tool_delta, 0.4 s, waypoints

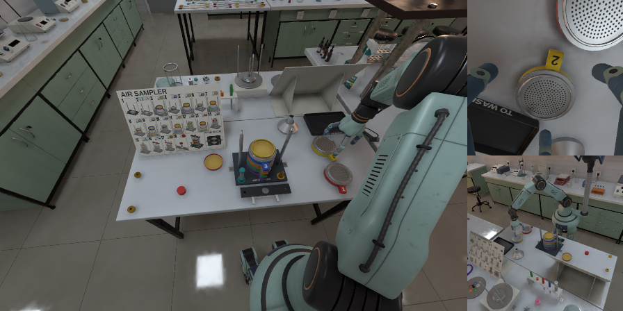R 472 591 470, 0 100 1, -100 0 -4, 119, tips 0 -68 147, 58 34 147, -58 34 147. Base. Head -12 56. Camera 679, 0 83 56, 100 0 0

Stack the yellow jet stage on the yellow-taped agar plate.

R467520538500500500501t500500500i500500500m500500500
